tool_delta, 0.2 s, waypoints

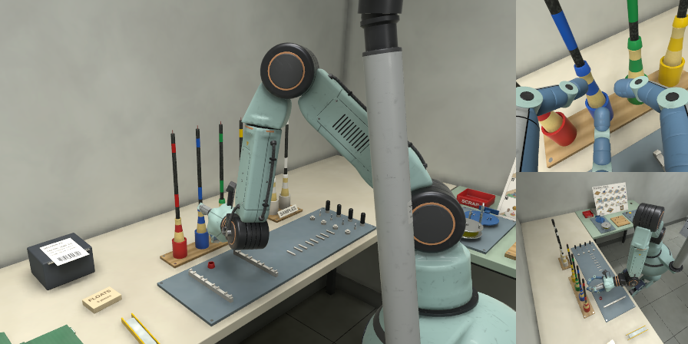R -116 496 1054, -39 27 88, 74 67 12, 30, tips 0 -25 146, 20 11 145, -19 11 145. Base. Camera 603, 0 33 94, 100 -1 0

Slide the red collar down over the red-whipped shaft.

R496503495483498531507t500498502i503502502m495502502 B500500500
